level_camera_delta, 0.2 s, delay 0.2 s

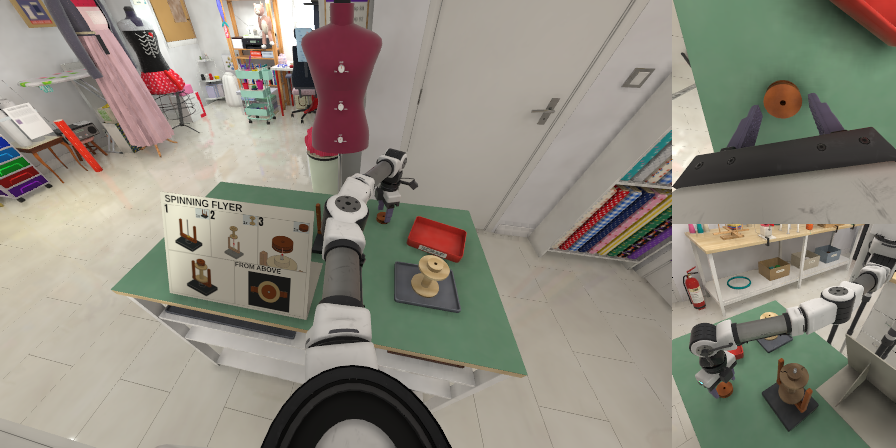R 188 576 663, 0 100 -1, 19 -1 -98, 65. Camera 612, 0 69 72, 100 0 0

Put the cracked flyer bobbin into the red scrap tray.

R472409483500500500497
